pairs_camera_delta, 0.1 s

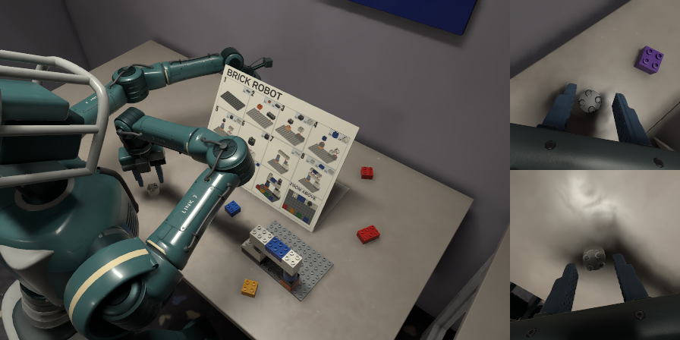R -291 27 1066, 2 67 74, 97 -19 14, 45. L 41 -211 1270, 53 57 63, 2 74 -68, 46. Base. Camera 856, -2 -67 -74

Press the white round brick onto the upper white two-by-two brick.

R: position x=+0 y=+17 z=+15 rotation rx=-0.1 ry=-0.4 rz=-0.4 | L: position x=+0 y=+0 z=+0
